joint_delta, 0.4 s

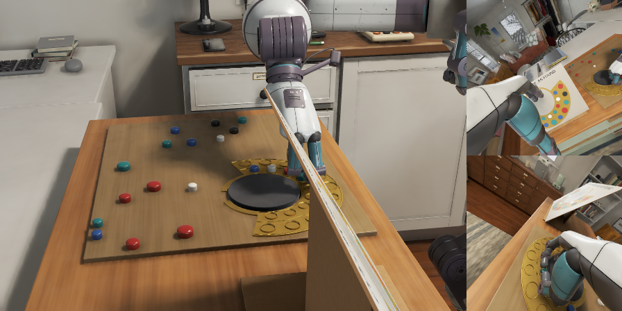R joints 125 27 -85 109 92 -57 -4, 634 151 18, 0 1 -100, 9 100 1, 0, tips 23 42 133, 34 69 135, 9 56 79. L joints 42 87 45 115 94 -103 24, 507 527 322, 0 0 -100, -100 0 0, 119, tips 21 14 152, 30 -130 154, 6 -130 154. Torso joints 267. Base. Camera 858 1010 479, -11 -90 -43, -99 13 -2

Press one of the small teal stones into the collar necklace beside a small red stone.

R495499498499495500500499t503516493i496487491m500500500 L499500499498500501499500 B500500500
